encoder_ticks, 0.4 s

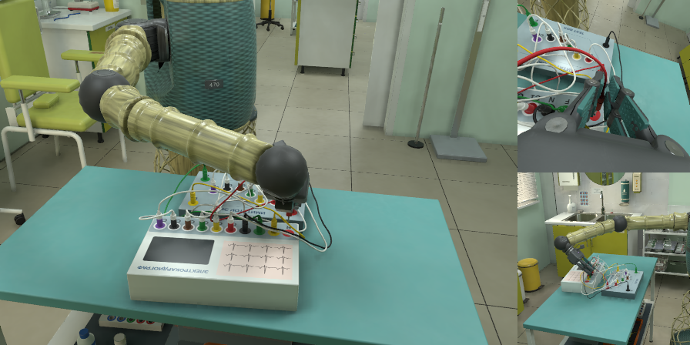R joints 90 13 87 54 137 106 -107, 816 60 153, -68 33 -66, 44 90 0, 12. Torso joints 579. Camera 1601 -225 664, -85 23 -48, 25 97 2
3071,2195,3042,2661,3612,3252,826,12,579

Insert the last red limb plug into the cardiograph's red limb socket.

3065,2194,3040,2657,3607,3250,819,0,579
